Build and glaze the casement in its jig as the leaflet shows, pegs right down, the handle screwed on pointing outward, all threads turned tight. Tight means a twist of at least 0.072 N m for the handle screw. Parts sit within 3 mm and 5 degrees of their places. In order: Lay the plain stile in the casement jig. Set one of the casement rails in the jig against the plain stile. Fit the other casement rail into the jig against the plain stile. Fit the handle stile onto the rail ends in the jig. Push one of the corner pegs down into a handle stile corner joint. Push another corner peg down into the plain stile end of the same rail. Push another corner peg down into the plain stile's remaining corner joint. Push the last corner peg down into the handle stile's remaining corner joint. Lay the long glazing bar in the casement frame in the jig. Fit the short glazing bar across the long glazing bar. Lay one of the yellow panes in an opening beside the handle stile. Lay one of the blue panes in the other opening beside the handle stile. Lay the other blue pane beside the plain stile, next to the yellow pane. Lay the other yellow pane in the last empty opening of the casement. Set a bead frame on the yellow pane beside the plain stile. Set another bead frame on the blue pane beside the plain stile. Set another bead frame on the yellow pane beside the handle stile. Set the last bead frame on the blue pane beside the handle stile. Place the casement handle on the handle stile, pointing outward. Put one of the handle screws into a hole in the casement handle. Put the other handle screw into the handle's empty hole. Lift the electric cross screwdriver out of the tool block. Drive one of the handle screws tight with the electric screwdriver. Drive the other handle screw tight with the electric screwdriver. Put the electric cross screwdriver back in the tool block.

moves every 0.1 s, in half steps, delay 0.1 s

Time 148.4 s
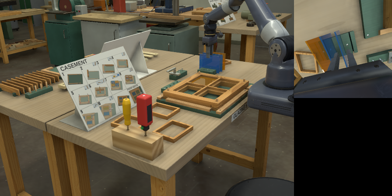C522 R588636743501600499440500420026e620533678

R501498498502500499474
hold
hold
hold
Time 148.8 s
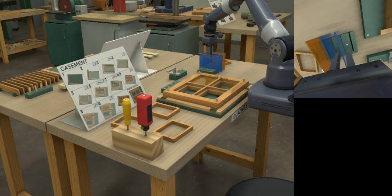C522 R588636743501600500440501420016e620533678

hold
hold
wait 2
R502472499
R501448498
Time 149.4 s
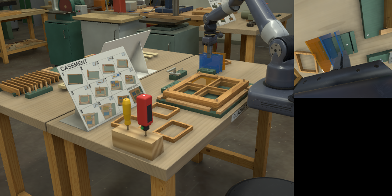C522 R588636743501600500440501420003e620533678

R502440485498492501500
R502446464497484497500
R506442434494470493500
R506440408491456490500
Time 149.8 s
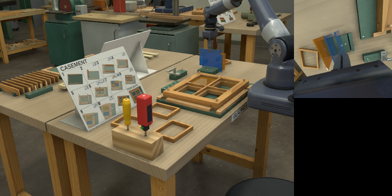C522 R588625740502600499445500417003e622527673

R510454385486446487500
R510474370482440489500
R510490366480436489500
R511496367478438490500
